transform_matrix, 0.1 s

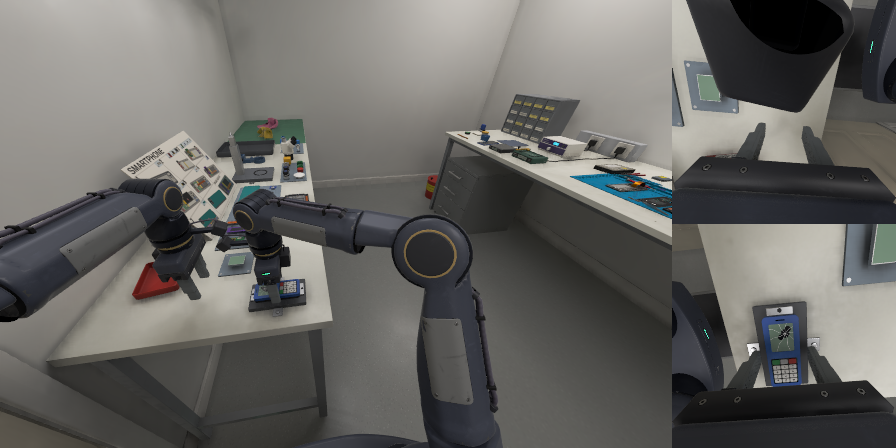R 445 69 40, 0 0 -100, 100 -2 0, 66. L 446 238 82, 0 0 -100, -100 2 0, 52. Base. Camera 59 -14 497, 80 -14 -59, -17 -98 0
right matrix: 0.024 1.000 -0.002 0.445 1.000 -0.024 -0.005 0.069 -0.005 -0.002 -1.000 0.040; gripper: 0.066
left matrix: -0.020 -1.000 0.000 0.446 -1.000 0.020 -0.003 0.238 0.003 0.000 -1.000 0.082; gripper: 0.052
base: 0.000 0.000 0.000

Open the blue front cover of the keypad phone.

right matrix: 0.024 1.000 -0.001 0.444 1.000 -0.024 -0.005 0.069 -0.005 -0.001 -1.000 0.035
left matrix: -0.020 -1.000 0.000 0.446 -1.000 0.020 -0.004 0.238 0.004 0.000 -1.000 0.082
